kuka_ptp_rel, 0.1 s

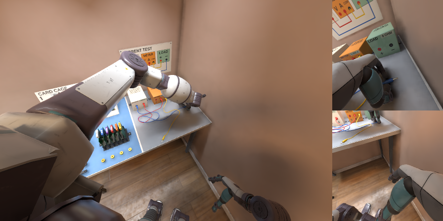R joints -30 13 10 134 40 -81 13, 230 -201 -21, -35 45 -82, 93 4 -37, 119, tips 21 -14 152, 30 130 154, 6 130 154. L joints 89 15 -125 75 -126 71 -40, 775 80 -2, 13 -8 -99, -54 -84 0, 9, tips 24 -37 133, 26 -80 135, 9 -54 92. Torso joints 569. Base. Head 19 49. Camera 99 25 724, 62 21 -76, 32 -95 0

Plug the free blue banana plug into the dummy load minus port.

L: GRIP(4.3)
